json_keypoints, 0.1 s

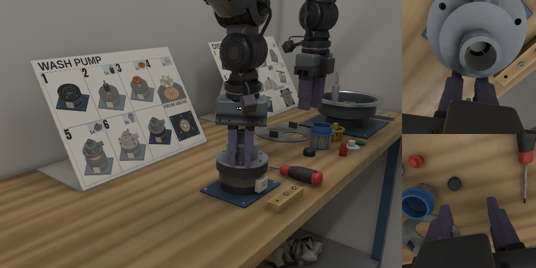R 390 -213 150, 0 1 -100, 10 99 1, 46. L 396 82 91, 0 -1 -100, -87 -50 0, 19. Base. Camera -4 689 374, 61 -73 -31, -77 -64 0
{"right": {"points": [390.2, -213.3, 269.6, 386.8, -245.5, 149.5, 393.6, -179.8, 149.8]}, "left": {"points": [396.3, 83.2, 211.0, 379.3, 72.8, 91.1, 412.8, 92.0, 90.9]}, "base": [0.0, 0.0, 0.000]}

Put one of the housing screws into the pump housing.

{"left": {"points": [396.2, 83.2, 213.5, 377.6, 71.9, 93.6, 414.6, 92.9, 93.4]}, "base": [-0.2, 0.2, 0.000]}
